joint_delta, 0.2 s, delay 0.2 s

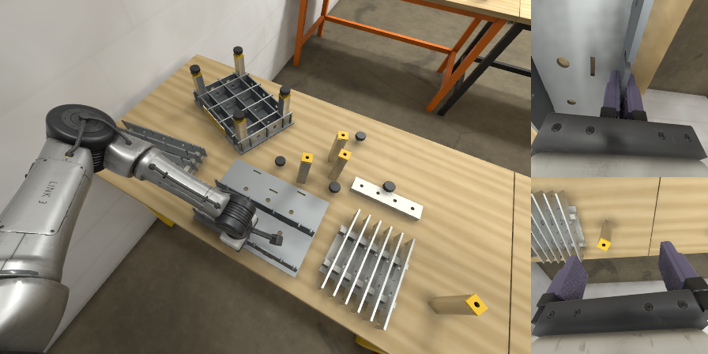R joints -32 127 15 101 119 -64 20, 479 -450 309, 0 0 -100, 0 -100 0, 94. L joints 80 39 -118 123 63 -67 -5, 356 157 44, -1 0 -100, -99 11 1, 5. Torso joints 370. Base. Head 23 60. Camera 220 26 702, 46 19 -87, 39 -92 0

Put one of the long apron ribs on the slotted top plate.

R500500500499500500500500 L493499498499487501505514 B500500500
